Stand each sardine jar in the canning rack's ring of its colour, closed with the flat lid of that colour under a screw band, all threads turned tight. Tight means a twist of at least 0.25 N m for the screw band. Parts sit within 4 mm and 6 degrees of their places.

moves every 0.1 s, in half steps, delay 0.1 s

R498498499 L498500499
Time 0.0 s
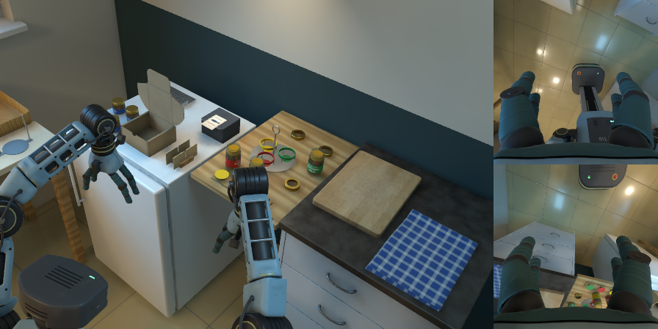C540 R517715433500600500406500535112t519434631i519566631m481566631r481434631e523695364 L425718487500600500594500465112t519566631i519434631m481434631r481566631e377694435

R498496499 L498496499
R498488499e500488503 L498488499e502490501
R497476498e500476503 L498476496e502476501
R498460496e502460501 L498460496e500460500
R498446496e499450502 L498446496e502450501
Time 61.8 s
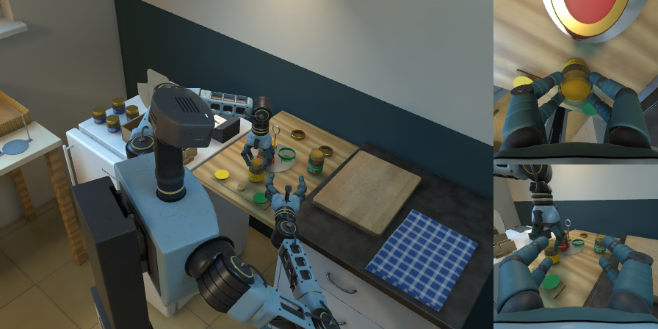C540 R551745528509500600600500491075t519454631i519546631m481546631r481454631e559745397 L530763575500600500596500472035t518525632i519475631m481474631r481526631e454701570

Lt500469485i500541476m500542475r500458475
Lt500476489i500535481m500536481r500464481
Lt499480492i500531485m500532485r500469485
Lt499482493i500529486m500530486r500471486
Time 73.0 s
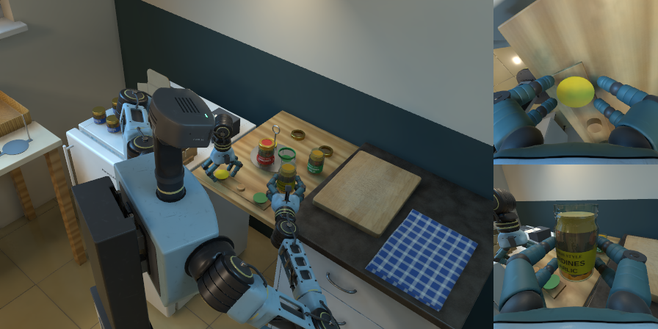C540 R551745528509500600600500491049t519468630i519534631m481534631r481468631e559745397 L499782575500600500590500543054t518535618i519465618m481465618r481535617e426705567

hold
Lt500492494i500507494m500507494r500493494
Lt500489491i500511491m500511491r500489491
Lt500490492i500510492m500510492r500490492
Lt500491496i500509495m500509495r500491495
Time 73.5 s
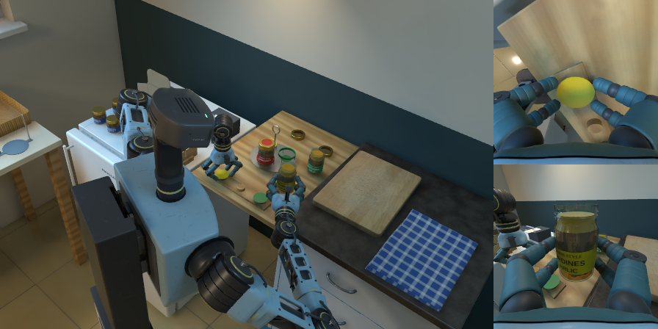C540 R551745528509500600600500491049t519468630i519534631m481534631r481468631e559745397 L499782575500600500590500543038t518527611i519473612m481472612r481527612e426705567

Lt500496499i500506499m500507499r500494499
Lt500498499i500503498m500503498r500497498
Lt500496498i500505497m500505497r500495497
Lr500495497
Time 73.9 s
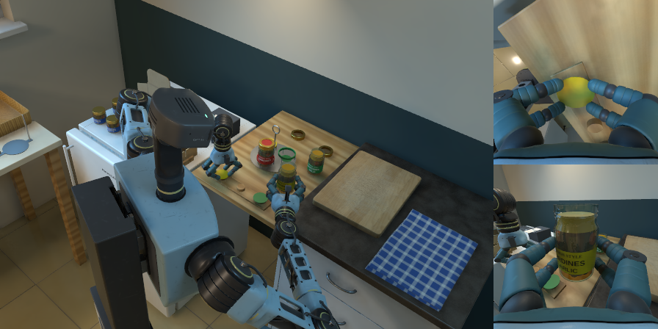C540 R551745528509500600600500491049t519468630i519534631m481534631r481468631e559745397 L499782575500600500590500543028t518522609i519478609m481478610r481522609e426705567

Lr500495498
hold
hold
L512486491500504500500
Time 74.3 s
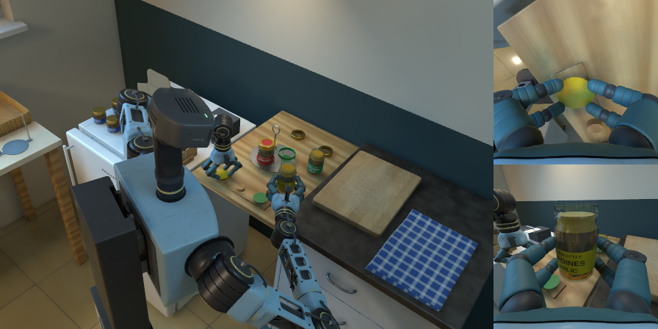C540 R551745528509500600600500491049t519468630i519534631m481534631r481468631e559745397 L499782575500600500590500543027t518521609i519478609m481477609r481522609e426705567

L528472483500508500500
L553448473500514500500e545488514
L575426461500520500500e562484517
L593406453500524500500e581478519
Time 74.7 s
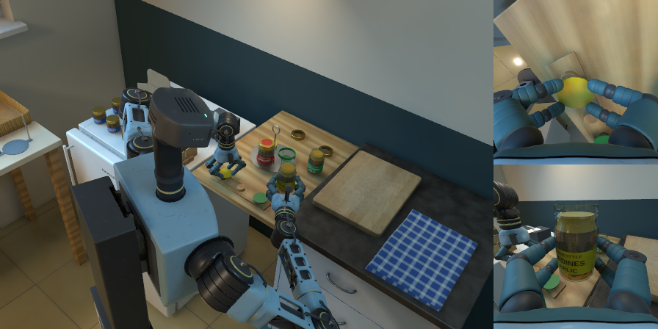C540 R551745528509500600600500491049t519468630i519534631m481534631r481468631e559745397 L504778573500600500592500539027t518521609i519478609m481477609r481522609e428705568

L607394445500526500500e598472514
L613388443500524500500
L616386442500522500500
L616384440500518500500
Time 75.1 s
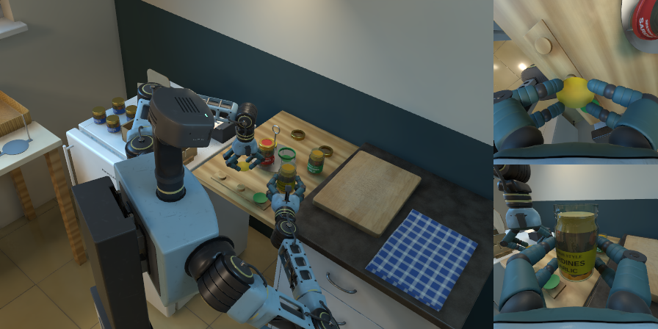C540 R551745528509500600600500491049t519468630i519534631m481534631r481468631e559745397 L520762565500600500596500526027t518521609i519478609m481477609r481522609e442701570

L614384438501516498500
L610382430501516498500
L603382423501516498500
L590384407500520500500
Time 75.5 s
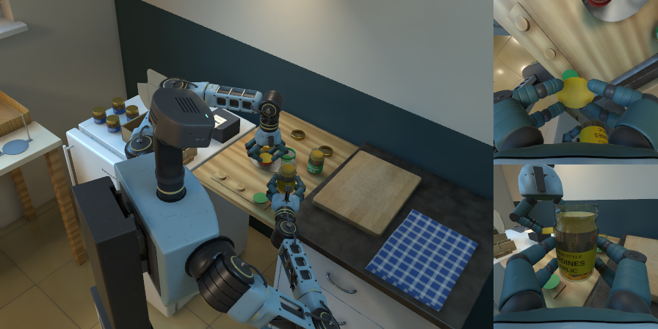C540 R551745528509500600600500491049t519468630i519534631m481534631r481468631e559745397 L538744556500600500598500517027t518521609i519478609m481477609r481522609e460695569

L572388394500524500500e595448454
L551398383500528500500e582446451
L532412384501530498500
L518440400501528498500
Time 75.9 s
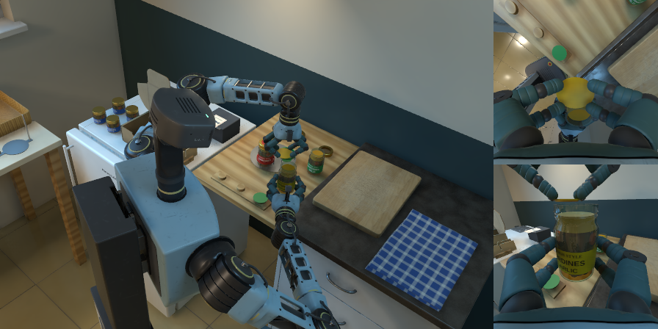C540 R551745527509500600600500491049t519468630i519534631m481534631r481468631e559746397 L550726538499600500600501503027t518521609i519478609m481477609r481522609e478685561

L509472424498522499500
L504510455498514499500
L501538478498510499500
L498546493
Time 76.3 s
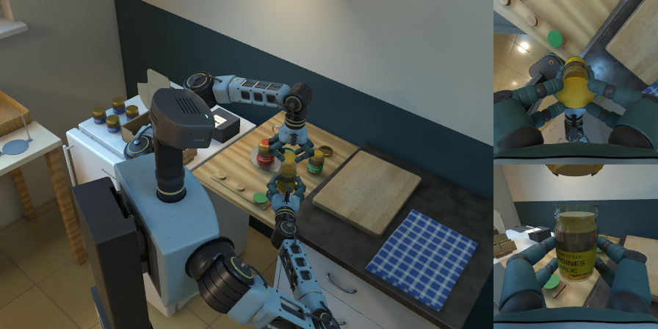C540 R551745527509500600600500491049t519468630i519534631m481534631r481468631e559745397 L551723529500600500600500493027t518521609i519478609m481477609r481522609e482683558

L497542498
L497528498
hold
hold
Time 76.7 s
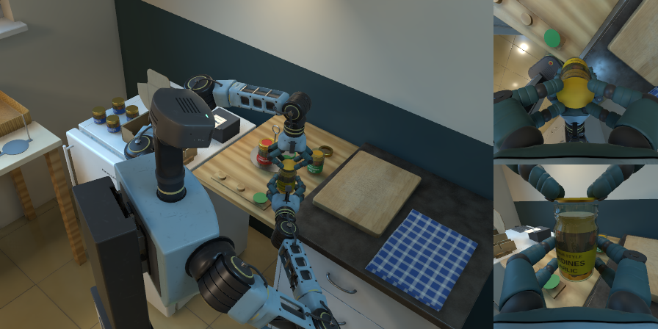C540 R551745528509500600600500491049t519468630i519534631m481534631r481468631e559745397 L551730529500600500600500491027t518521609i519478609m481477609r481522609e482686559

hold
hold
hold
hold
L497500500
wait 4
Lt500498502i500503501m500503501r500497501
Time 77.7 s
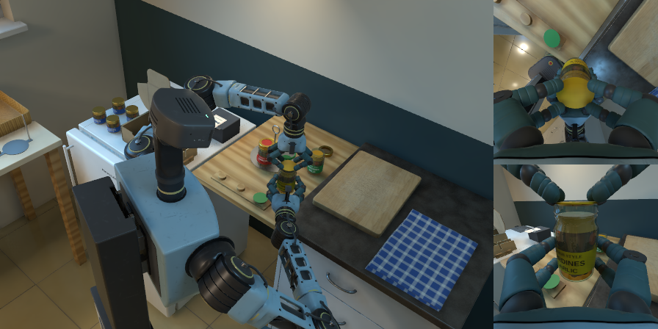C540 R551745527509500600600500491049t519468630i519534631m481534631r481468631e559746397 L551730529500600500600500491027t518521609i519478609m481477609r481522609e482686559

Lt500507511i500493512m500493512r500507512
Lt500523520i500475521m500475521r500525521
Lt500541519i500463520m500462520r500537520
Rt500540481i500443464m500443464 L497506498t500536512i500467512m500468512r500538514
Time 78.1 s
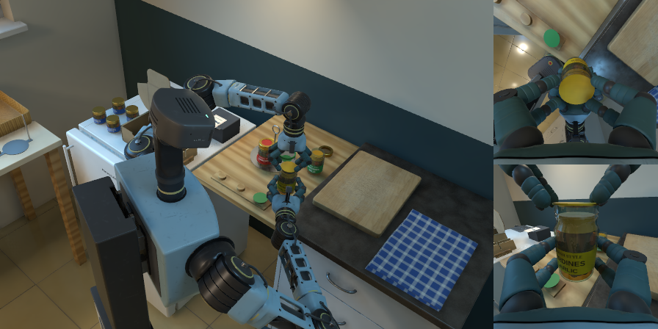C540 R551746527509501600600501491049t519468630i519534631m481533631r481468631e559746397 L551729529501600500600499491053t519534625i519465624m481464624r481524620e481686559

Lr500536508
Lt500506501m500492501
Lt500504500i500493500m500493500r500511499
Lm500495499
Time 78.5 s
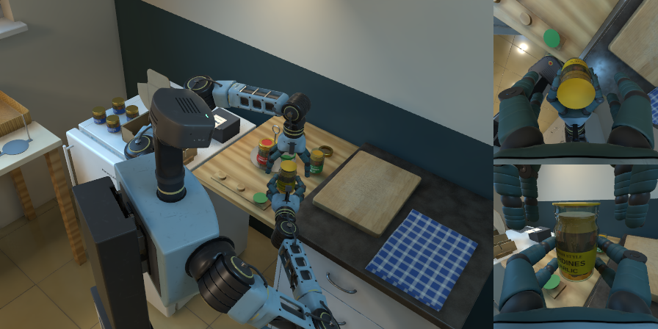C540 R551745528509500600600500491049t519468630i519534631m481534631r481468631e559746397 L551730529500600500600500491108t519563632i519438632m481438632r481560632e481686559

hold
Lt500501500 B503505494
L498498499 B510514483
B519527468
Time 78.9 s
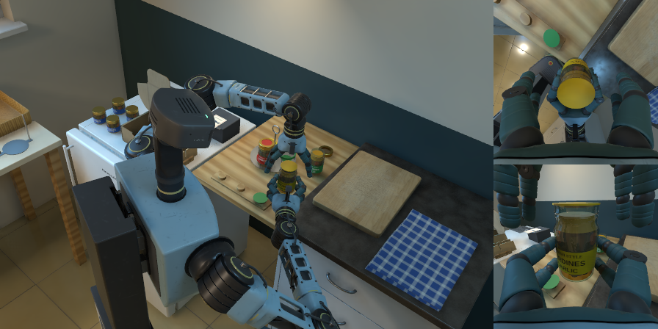C540 R552744527510499600600500490049t519468630i519534631m481534631r481468631e559745397 L552730528500600500600500490112t519566631i519434631m481434631r481566631e482686560

B526537455
B532545445
B536550439
B538551437
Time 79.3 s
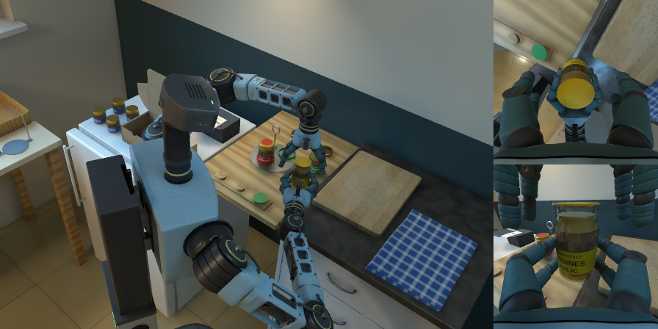C540 R565745534523500597597500477049t519468630i519534631m481534631r481468631e555745403 L565730536500600500597500477112t519566631i519434631m481434631r481566631e498686573

B536548439
B532543446
B525535457
B518525470
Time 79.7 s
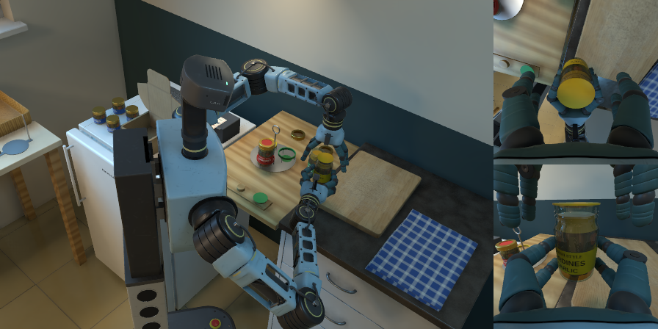C540 R583745540539500592592500461049t519468630i519534631m481534631r481468631e550745412 L583731541500600500592500461112t519566631i519434632m481434631r481566631e523686589

B509513484
hold
hold
hold
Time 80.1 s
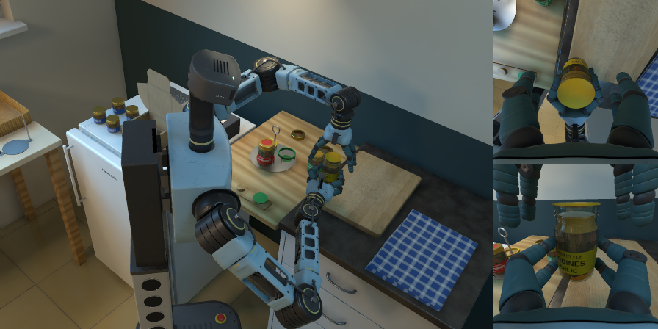C540 R587745540543500590590500457049t519468630i519534631m481534631r481468631e549746415 L588730541500600500590500457112t519566631i519434632m481434631r481566631e533686594

hold
hold
hold
hold
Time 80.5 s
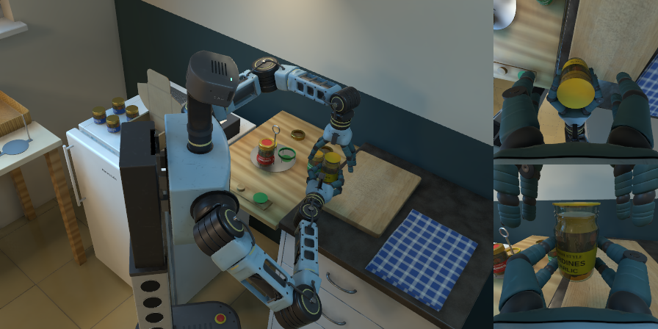C540 R587745540543500590590500457049t519468630i519534631m481534631r481468631e549745415 L588730542500600500591500458112t519566631i519434632m481434631r481566631e532686594

hold
R497498498 L497482498500498500500t500492500i500508500m500509500r500492500
L497466500500496500500t500488500i500512500m500513500r500488500
L497446510500488500500t500489499m500512500
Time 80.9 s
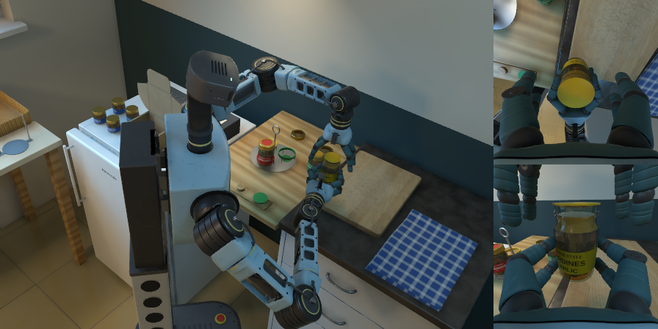C540 R587745540543500590590500457049t519468630i519534631m481534631r481468631e549745415 L587729541500600500591500458108t519562632i519438632m481438631r481562632e532686594

L495438524500478500500t500490499i500509499m500511500r500490499
L491450546500466500500t500489500i500510499m500512500r500489500
L488470569500458500500t500487500i500510499m500512500r500489500
L485502599500448500500t500494500i500511500m500509500r500489500
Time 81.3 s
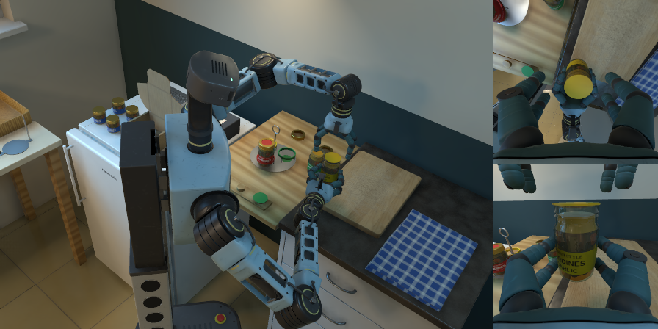C540 R587745540543500590590500457049t519468630i519534631m481534631r481468631e549746415 L587721545500600500595500469081t519547631i519450631m481453631r481549631e531683594

L483528622500438500500t500495500i500505500m500504500r500496500
L481550638502428501500i500505500m500503500r500496500
L479562647502422501500t500496500i500504500m500505500r500496500
L478570649502418501500t500499500i500503500m500501500r500498500
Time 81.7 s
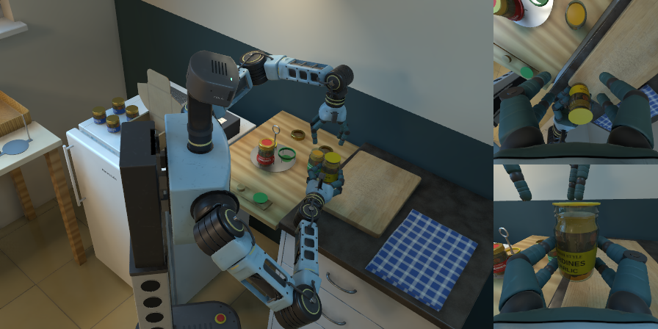C540 R587745540543500590590500457049t519468630i519534631m481534631r481468631e549746415 L585725564500600499600500502067t519541631i519458631m481459631r481542631e523686603

L477572650502416501500
L477574650502414501500m500499500e433530542
L478574652503410500500
L478572652503408500500
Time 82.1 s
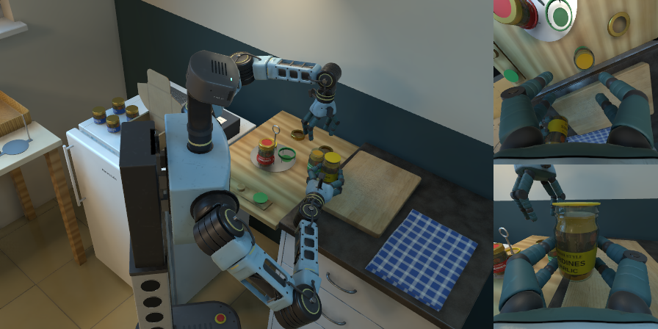C540 R587745540543500590590500457049t519468630i519534631m481534631r481468631e549746415 L582737588500600499589501545064t519540631i519460631m481460631r481540631e512692612

L478572652503408500500
L478572652502406501500
L478574652503406500500
L478574652503404500500
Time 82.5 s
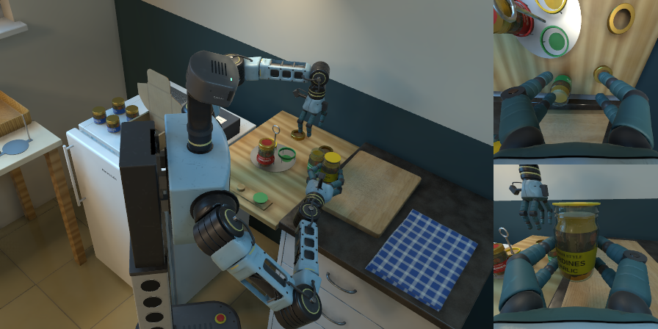C540 R587745540543500590590500457049t519468630i519534631m481534631r481468631e549746415 L580748611500600499557501582064t519540631i519460631m481460631r481540631e504696616

L479576647503402500500
L481580638503404500500
L483584622503410500500
L486580592503428500500
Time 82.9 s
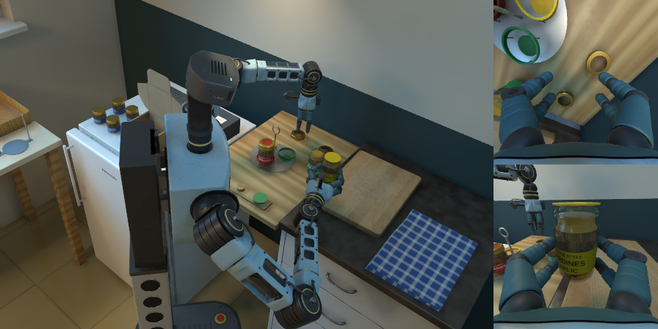C540 R587745540543500590590500457049t519468630i519534631m481534631r481468631e549746415 L577761634499600499508501600064t519540631i519460631m481460631r481540631e502700617

L490572560503448500500
L494556531
L497542510501486498500
L499526502
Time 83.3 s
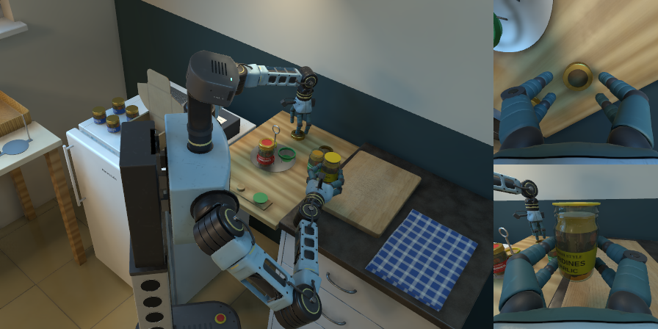C540 R587745540543500590590500457049t519468630i519534631m481534631r481468631e549746415 L575772645499600499480500598064t519540631i519460631m481460631r481540631e505704616

L500512497501498498500
hold
hold
hold
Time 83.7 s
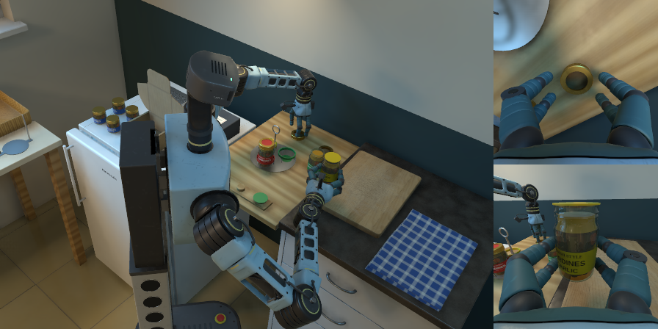C540 R587745540543500590590500457049t519468630i519534631m481534631r481468631e549746415 L575774645500600500479500598064t519540631i519460631m481460631r481540631e506705616

hold
hold
L498496496
L499496494
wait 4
L498514499
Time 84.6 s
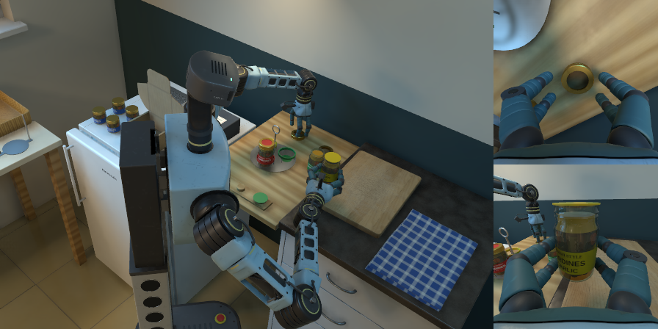C540 R587745540543500590590500457049t519468630i519534631m481534631r481468631e549746415 L576774645500600500479500598064t519540631i519460631m481460631r481540631e506705616

L497530500e512506494
L499542502e514510491
L498542503501500498500e515512494
L499530502
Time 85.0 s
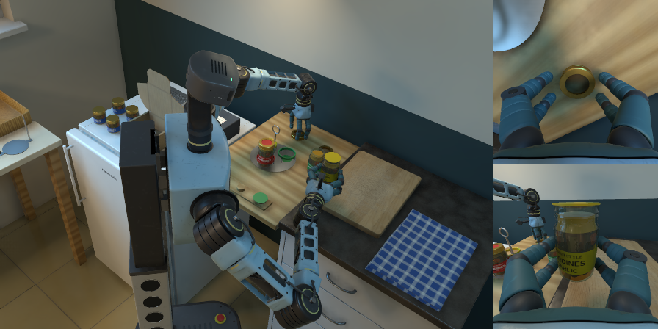C540 R587745540543500590590500457049t519468630i519534631m481534631r481468631e549746415 L576779645500600500479500598064t519540631i519460631m481460631r481540631e507706615

hold
hold
hold
hold
Lt500488500i500512500m500512500r500488500
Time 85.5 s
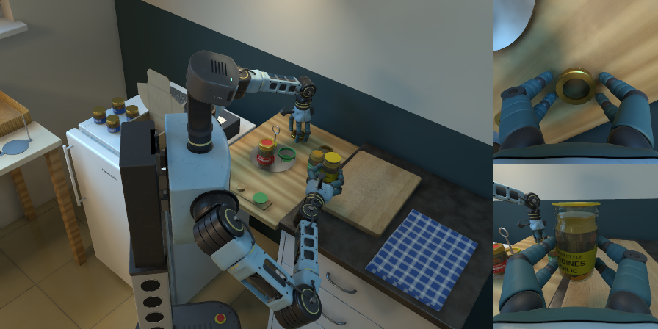C540 R587745540543500590590500457049t519468630i519534631m481534631r481468631e549746415 L576782645500600500479500598064t519540631i519460631m481460631r481540631e508707615

hold
Lt500488500i500512500m500512500r500488500
Lt500499500i500502500m500502500r500498500
Lt500495499i500508498m500509498r500492498
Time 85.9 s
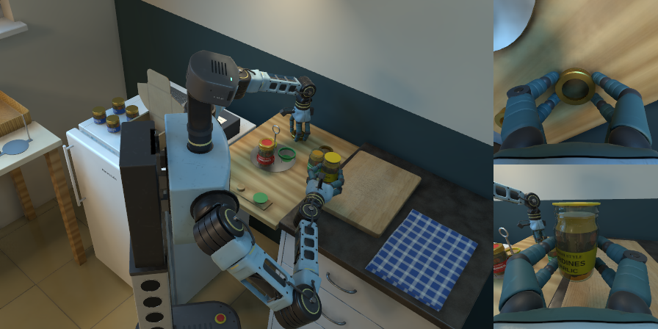C540 R587745540543500590590500457049t519468630i519534631m481534631r481468631e549746415 L576782645500600500479500598046t519530631i519468632m481469632r481531632e508707615

Lt500490497i500516496m500517496r500485496
Lt500487496i500520494m500521494r500480494
Li500519495r500481495
L497494498
L497478498
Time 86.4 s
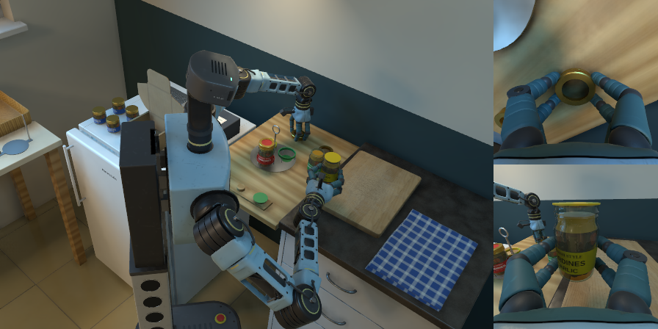C540 R587745540543500590590500457049t519468630i519534631m481534631r481468631e549746415 L576782645500600500479500598042t519528630i519470631m481470631r481529631e508707615

L498458496
L498422489500494500500
L500394477500490500500
L502376454500490500500
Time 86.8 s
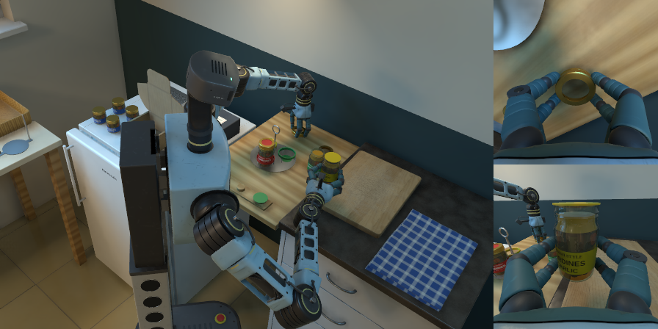C540 R587745540543500590590500457049t519468630i519534631m481534631r481468631e549746415 L576775645500600500478500598042t519528630i519470631m481470631r481529631e506705616

L506374429
L508384400499500502500
L512396378500506500500
L512410358499508502500
